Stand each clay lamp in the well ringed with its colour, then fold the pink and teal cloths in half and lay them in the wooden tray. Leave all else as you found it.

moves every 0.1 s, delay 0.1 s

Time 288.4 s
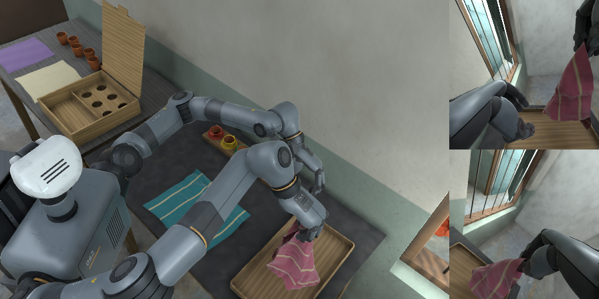C547 R546689366503600504575500434000t517542624i524553626m506548624r487547621e463650314 L554713409485589457406500533033t517478623i526428624m506428625r485427621e465698484

R506503491500511500500 L490519477493483501500t500501500r500501500
R505502493500509499500 L485517479492483501500
R504502495500507499500 L481514481492482501500i500499500
R502501496499505500500 L478512482492483500500t500499500i500501500
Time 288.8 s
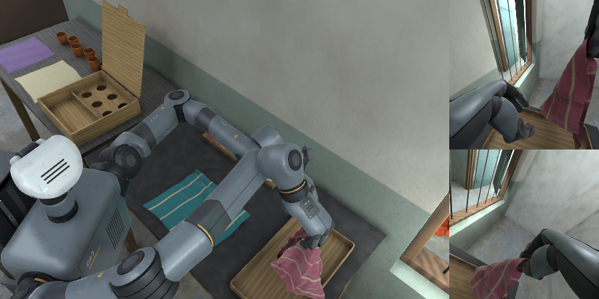C547 R549691362504600504563501422000t517542624i524553626m506548624r487547621e464653318 L550722399496584446400500507033t517478623i526429624m506429625r485428621e460699487

R502502497500505500500 L477511482491483499500t501500500i500499500m500501500
R503502498500505500500 L477511482491483499500t500496500i500502500m500502500
R503502497500505500500 L478511482491483499500t500499500i500501500m500501500r500501500
R503502497500505500500 L478512482492483498500t500496500i500502500m500501500
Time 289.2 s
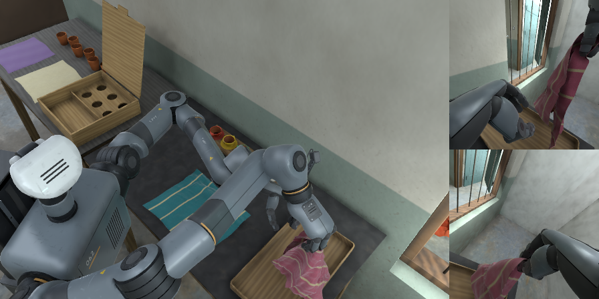C547 R551691361504600503556500417000t517542624i524553626m506547624r487547621e465654320 L540727390512576437402500482032t517477623i526429624m506429625r485429621e456703489

R503502497500504500500 L478511482492484497500t500501500i500499500r500501500
R502501497500503500500 L482508485493487497500t500501500i500501500e504541487
R501501498500503500500 L485506486495490497500e501557478
R501501499500503500500 L487506488496491498500i500501500e493577462
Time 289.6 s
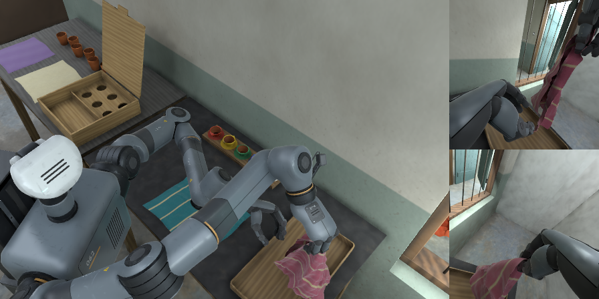C547 R552692360504600503551501414000t517542624i524553626m506548625r487547621e466656322 L532731383530568433409500459030t517476623i526429624m506430625r485430621e457719485

R501501498500503499500 L489505492496491498500e489566462
R501501498 L491505494497492499500e492536475
R501500499500501500500 L494503495498496499500e497515487
Le499504497
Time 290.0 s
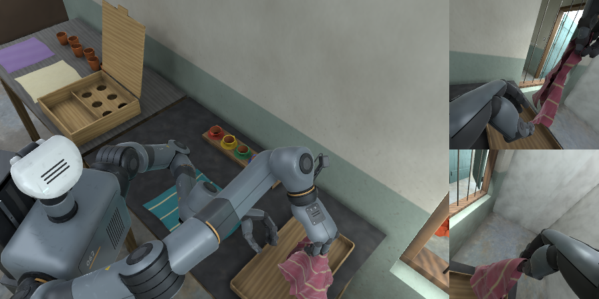C547 R552693359505600503548500412000t517542624i524553626m506548625r487547621e466656323 L527733379541563434415499447030t517477623i526430624m506430625r485430621e454744472

L501501501500500500500
L501500501
hold
R499499499
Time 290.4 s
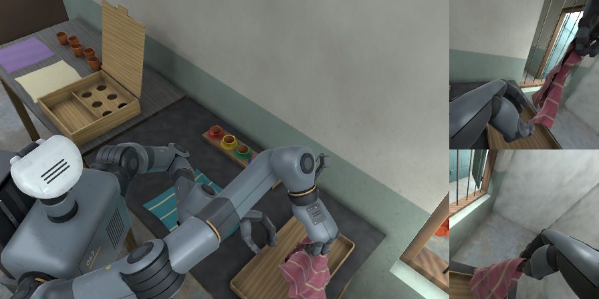C547 R553693359504600503547501412000t517542624i524553626m506548624r487547621e466657324 L526734379542562434416499446030t517477623i526430624m506430625r485430621e454746471

hold
hold
hold
hold
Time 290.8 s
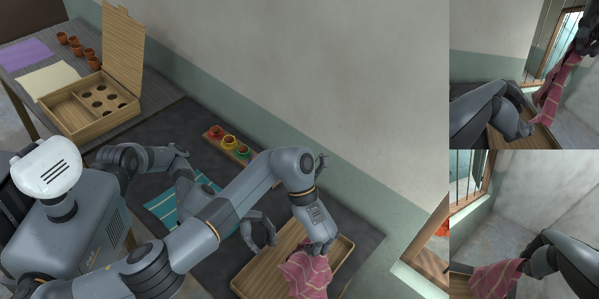C547 R552693359505600503547501412000t517542624i524553626m506548624r487547621e466657324 L526734379542562434416500447030t517477623i526430624m506430625r485430621e454745471

hold
hold
hold
hold
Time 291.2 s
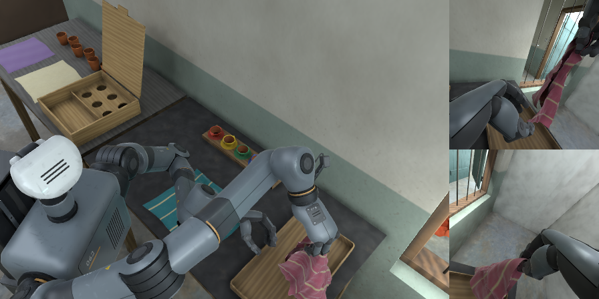C547 R552693359505600503547501412000t517542624i524553626m506548624r487547621e466657324 L526734379542562434415500447030t517477623i526430624m506430625r485430621e454745471

hold
hold
L502503499
L506507497t500498500i500502500m500502500r500502500
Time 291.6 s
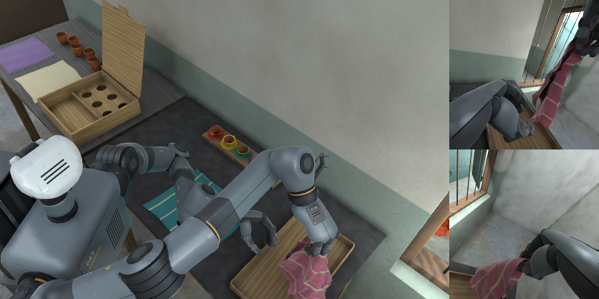C547 R552693359505600503547501412000t517542624i524553626m506548624r487547621e466657324 L526734379542562434415500447030t517477623i526430624m506430625r485430621e454745471

L511512496t500496500
L514515495t500498500i500501500m500502500
L515517493t500497500i500501500r500502500
L514516491t501492498i500505499m500503499r500502500
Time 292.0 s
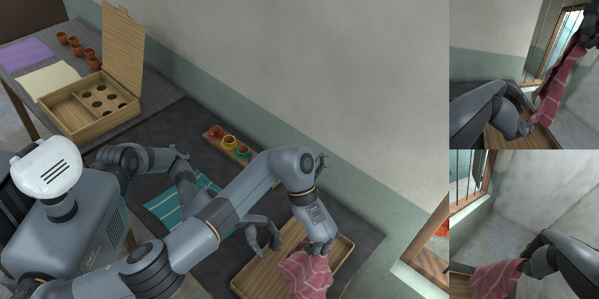C547 R552693359505600503547501412000t517542624i524553626m506548624r487547621e466657324 L531739377541563434415500447025t517474623i525432624m506432625r485431621e454747469

L512515489t500499500i500501500m500501500e507503491
L511513487t500495499i500503500m500503500r500501500e508502490
L510512487t499503501i500499501m500500501e507504489
L509512488t500498500i500502500m500501500e506504489
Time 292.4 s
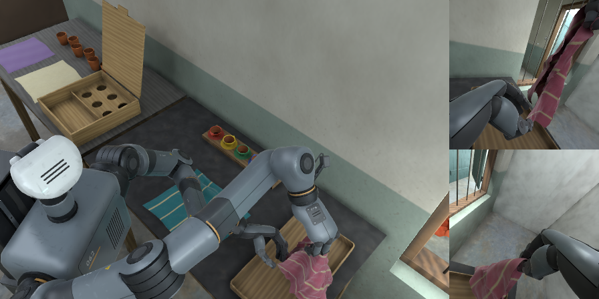C547 R552693359505600503547500412000t517542624i524553626m506548624r487547621e466656324 L537745372542563434416500446019t517470623i525435624m506434625r486433621e457748465

L507509491t500503501i500499500m500499500
L504506494
L502503496
hold
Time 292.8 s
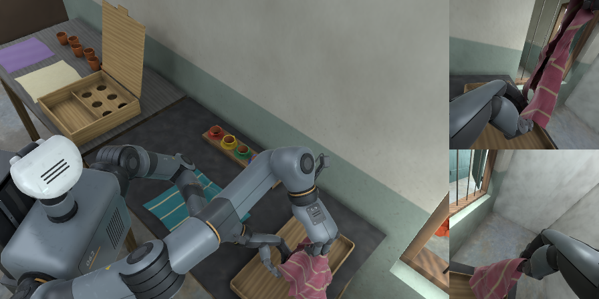C547 R553693359505600503547501412000t517542624i524553626m506548624r487547621e466656324 L540750368541563434415500447020t517471623i525435624m506434625r486434621e459750461

hold
Lt500497500i500502500m500503500r500502500
Lt500495500i500504500m500505500r500504500
Lt500495500i500504500m500505500r500504500
Lt500495500i500505500m500506500r500504500
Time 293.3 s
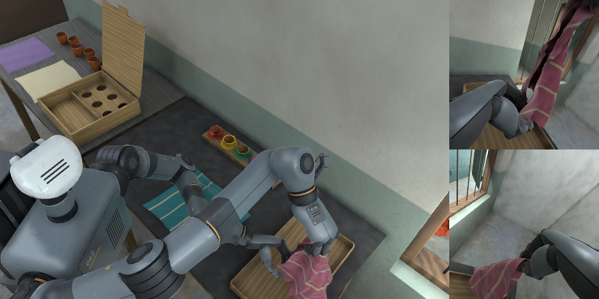C547 R552693359505600503547501412000t517542624i524553626m506548624r487547621e466656324 L540750368542562434415500447017t517470624i525436625m506437625r486435621e459750461

Lt500495500i500505500m500506500r500504500
Lt500495500i500505500m500506500r500504500
Lt500495500i500505500m500506500r500505500
Lt500495500i500505500m500506500r500505500
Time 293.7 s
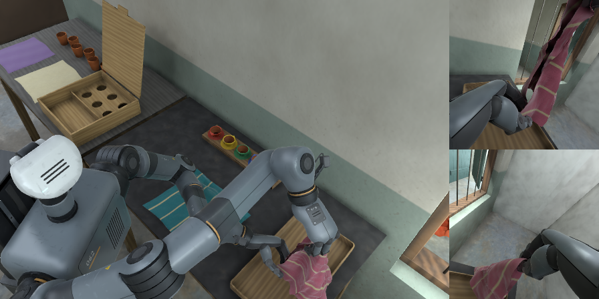C547 R552693359505600503547501412000t517542624i524553626m506548624r487547621e466656324 L540750368542562434415500447004t517464624i525442625m506444625r486440621e459750461

Lt500495500i500505500m500506500r500505500
Lt500495500i499506500m500506500r500505500
Lt500493499i499506499m500505499r500505500
Lt500494498i500504498r501506500
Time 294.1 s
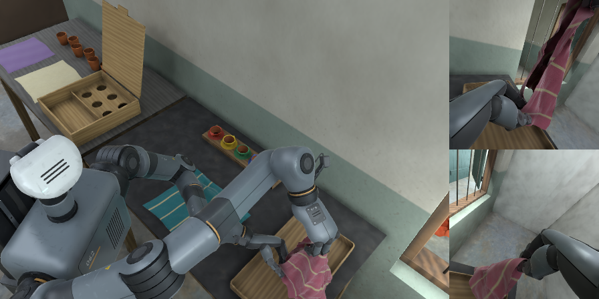C547 R552693359505600503547501412000t517542624i524553626m506548624r487547621e466656324 L540750368542562434415500447000t517461625i524446626m506449626r487447621e459750461

Lt501485495i499508497m500506497
Lt502476492i499511496m500508496
Lt503471489i499513494m500509495
hold
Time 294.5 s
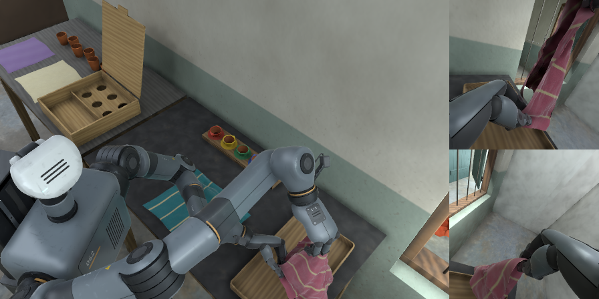C547 R552693359505600503547501412000t517542624i524553626m506548625r487547621e466656324 L540750368542562434415500447000t516462625i524449625m506450626r487452621e459750461

hold
Li499515494
hold
hold
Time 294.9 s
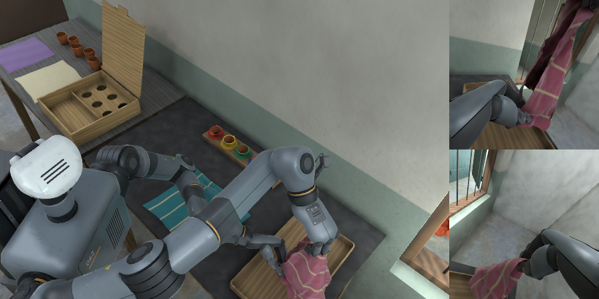C547 R552693359505600503547501412000t517542624i524553626m506548625r487547621e466656324 L540750368542562434415500447000t516459625i524447625m506450626r487452621e459750461

hold
hold
hold
hold
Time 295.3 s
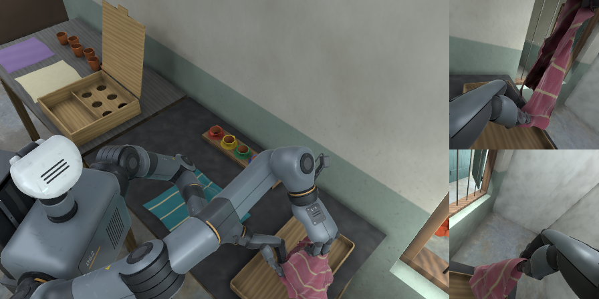C547 R552693359505600503547501412000t517542624i524553626m506548624r487547621e466656324 L540750368542562434415500447000t516459625i524448625m506450626r487452621e459750461

hold
hold
L500499501
R498501500 L502497505502502501500
R497502500 L505493511503505502500
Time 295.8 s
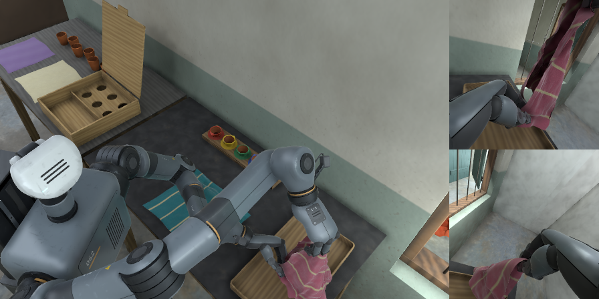C547 R552693359505600503547501412000t517542624i524553626m506548625r487547621e466656324 L540750368542562434415500447000t516459625i524448625m506450626r487452621e459750461

R494503499 L509487519505509503500
R492504499 L513483527508512504500e507469528
R490505499e496493492 L515480530509514504500e507462530
R490505498 L516478532510515504500e505459528
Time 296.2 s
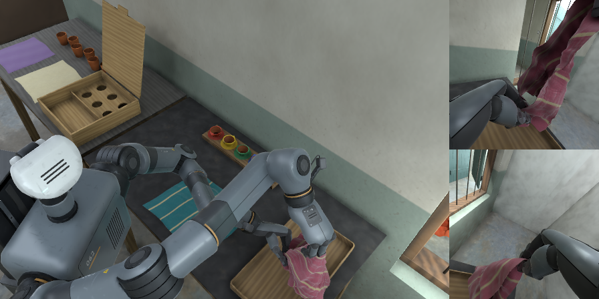C547 R550694359505600503547500412000t517542624i524553626m506548625r487547621e466655321 L544745376530569435410499457000t516459625i524448626m506450626r487453621e461741469

R490505498 L515478532511515503500e503458525
R490505498 L515479531511515503500
R490506498 L515479529510515502500
R491508499 L515478526510515501500
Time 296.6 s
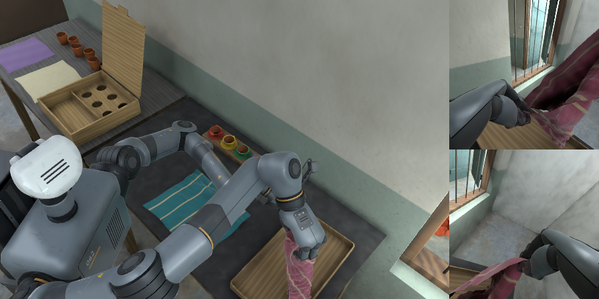C547 R546697358505600503548500412000t517542624i524553626m506548624r487547621e464653316 L550736390512580442402500479000t516459625i524448625m506449626r487453621e463723480

R491511499501500499500 L514477520510516501500
R491513499502499497500 L514475514510516501500
R491515499503499497500 L513474509510516500500
R491516499503499497500 L512474505510516499500
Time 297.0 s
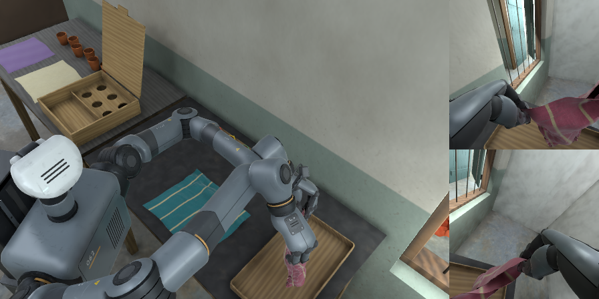C547 R542701358507600504548500412000t517542624i524553626m506548625r487547621e463652311 L556726400498588453400500503000t515459624i524448625m506449626r487453621e467712481

R491517499502498496500 L512475505510516498500
R491517500502498496500 L512475506510516498500
R492517501503499496500 L511475505510516497500
R494519502503499496500 L509474502509516496500
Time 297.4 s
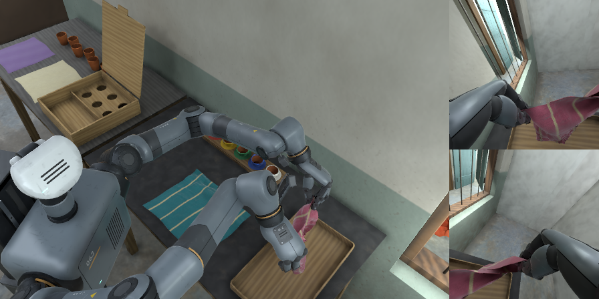C547 R538708358513599508550501414000t517542624i524553625m506548625r487547621e462652305 L561715403490594468404499527000t515459624i524448625m506449626r487453621e475705475

R497521504503497494500e500503493 L504475498509515496500
R499524508504497493500t503521491i499484494e501504495 L499476493509515495500
R501526511505497493500t502512495i499492497m500501499r499506501 L495475490509516495500
R502527513505496492500t500494499i501510501m500513500r499515501 L492476488509516495500
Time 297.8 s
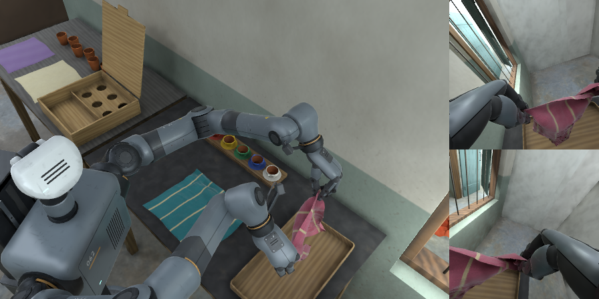C547 R537718360521597514553500415000t517542624i524553626m506548625r487547621e463654301 L563704402490598483413500549000t515459624i524448625m506449627r487453621e482699469

R503528513506496492500t500482500i502518500m500519501r498522500 L492476488508515494500
R503527512506496493500t500480500i502520500m500522501r499515500 L492477488507514494500
R503520509504497494500i502516498m500514500r499509499 L493482490505511495500
R502513506503498495500t500493500i501506498r500505499 L495488493503508497500
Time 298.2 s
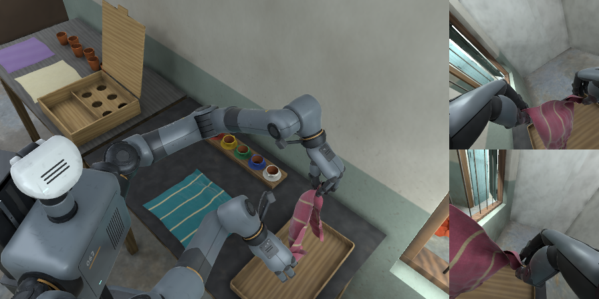C547 R539729366531592523558501419021t517528624i525566626m506566625r486567622e466659300 L560694398497600497427500568000t515459624i524448625m506449627r487453621e486694463

R499506502503497497500t500499500i500501499m500501499 L497494496502505499500
R496499496502496498500r500502500e495496489
R492492488503492496500e488492476
R487487483505488494500e482493462
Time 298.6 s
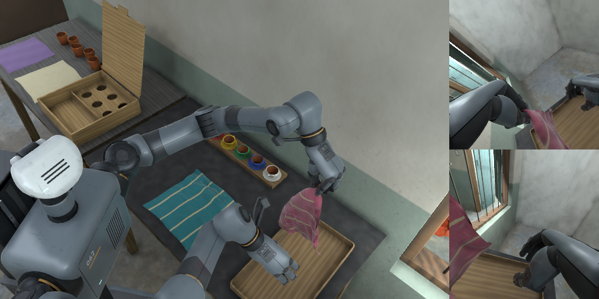C547 R539732367535589528562501421034t517521624i526572624m506572624r485572621e466661298 L559691396499600501432499574000t515459624i524449625m506449627r487453621e487692461

R483485479507486494500e475496452
R482485478508485494500e471500451 L499499499
R483485478508485495500
R484486481507487496500
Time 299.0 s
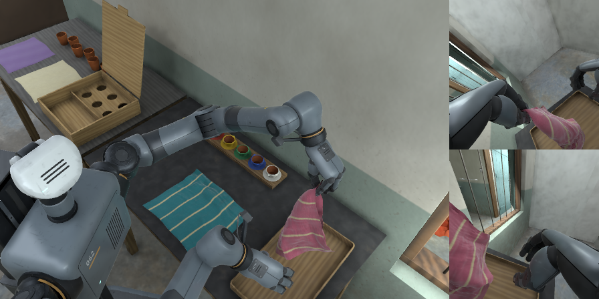C547 R533726359536583543577500436034t517522624i526572624m506572624r485572621e455659279 L559691396499600501432499574000t515459624i524449625m506449627r487453621e487692461

R488489486505490497500
R493493491504493498500
R497497496
hold
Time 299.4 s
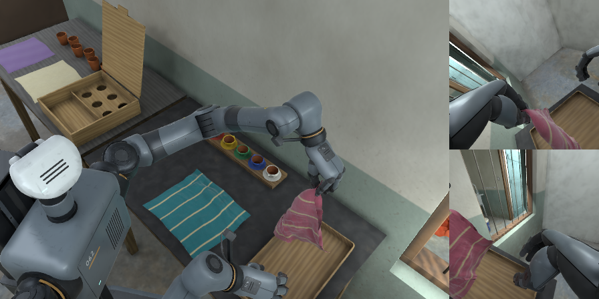C547 R527721353532577555586501449034t517522624i526572624m506572624r485572621e444662265 L559690396499600501432499574000t515459624i524449625m506449627r487453621e487692461

R500500500500500500500
hold
R500500500
hold
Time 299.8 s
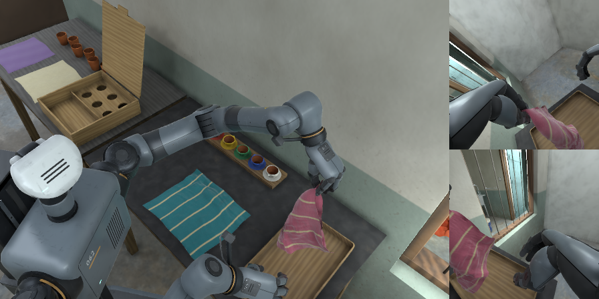C547 R527721353532577556586501449034t517522624i526572624m506572624r485572621e443662264 L559691396499600501432499574000t515459624i524449625m506449627r487453621e487692461

hold
hold
hold
hold
